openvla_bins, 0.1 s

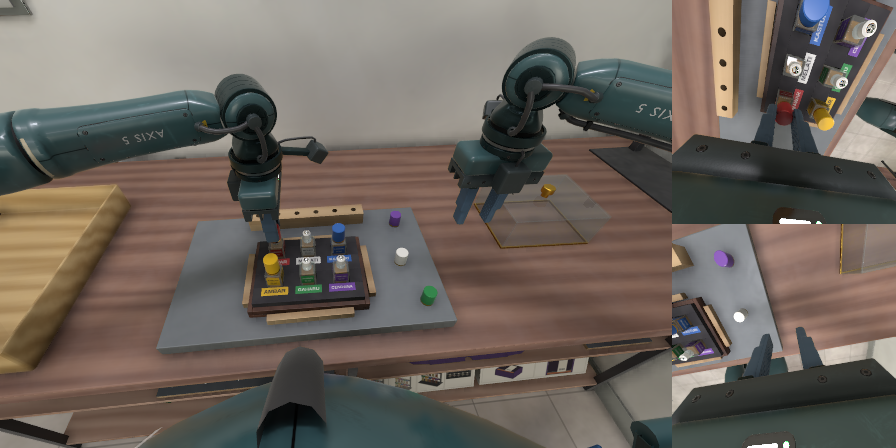R 219 -16 467, 0 70 71, 100 -7 7, 34. L -107 8 497, 0 70 72, 9 71 -70, 22. Base. Camera 478, 0 -70 -71

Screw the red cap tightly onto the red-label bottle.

128 128 128 128 128 128 79 128 128 128 129 158 158 0 128 128 128
